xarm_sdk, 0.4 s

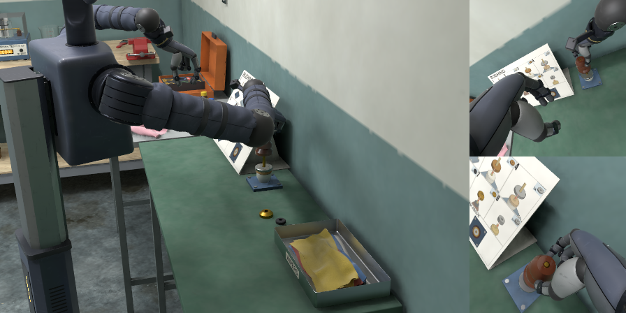R 633 73 173, -5 24 -97, 98 22 1, 28, tips 14 18 124, 14 76 125, 7 45 63, -10 43 56, -22 41 51. L 423 198 363, 0 -5 -100, -100 0 1, 33, tips 16 -22 125, 24 -71 126, 6 -71 126, -10 -40 66, -22 -39 59. Base. Camera -378 -1454 843, 47 80 -37, 86 -51 -2
right.set_servo_cartesian([632.6, 72.9, 173.2, 179.7, -14.0, 102.7])
right.set_gripper_position(246)
right.move_thumb(14.4, 17.7, 124.5)
right.move_index(13.6, 75.9, 125.3)
right.move_middle(6.5, 45.1, 62.6)
right.move_ring(-9.9, 42.9, 56.2)
right.move_little(-21.8, 41.4, 50.6)
left.set_servo_cartesian([422.8, 198.4, 363.1, 179.7, -2.8, -89.8])
left.set_gripper_position(296)
left.move_thumb(15.5, -22.4, 124.6)
left.move_index(23.5, -70.7, 125.6)
left.move_middle(6.3, -70.8, 125.5)
left.move_ring(-9.8, -40.0, 65.9)
left.move_little(-21.6, -39.0, 59.4)
base.move(0.0, 0.0, 0.0)

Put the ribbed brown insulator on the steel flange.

right.set_servo_cartesian([633.0, 72.3, 163.2, 179.6, -14.0, 102.7])
right.set_gripper_position(110)
right.move_thumb(15.7, 38.9, 120.4)
right.move_index(16.7, 55.5, 120.7)
right.move_middle(6.6, 45.1, 62.5)
right.move_ring(-10.1, 42.3, 56.0)
right.move_little(-21.4, 41.5, 50.5)
left.set_servo_cartesian([422.3, 198.4, 363.2, 179.7, -2.8, -89.8])
left.set_gripper_position(297)
left.move_thumb(15.4, -22.1, 124.6)
left.move_index(23.9, -71.2, 125.6)
left.move_ring(-9.9, -40.5, 65.7)
left.move_little(-21.2, -39.2, 59.1)
